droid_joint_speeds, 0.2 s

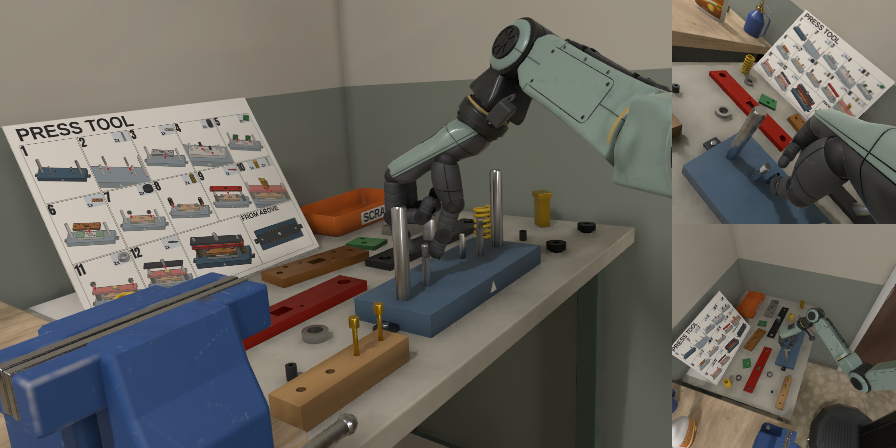R joints 42 17 92 32 -85 -50, 563 -276 74, 3 3 -100, 98 20 3, 5, tips 19 39 149, 21 74 150, 8 52 89, -14 49 79. Torso joints 730. Base. Camera 167 406 306, 60 -76 -24, -80 -60 -8

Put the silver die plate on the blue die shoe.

[0.00, 0.03, 0.11, -0.01, -0.12, 0.07, 0.95, 0.000, 0.000, 0.000, 0.000, 0.000, 0.000, 0.000, 0.000, 0.000, 0.000, 0.000, 0.000, 0.000, 0.000, 0.000, 0.00]
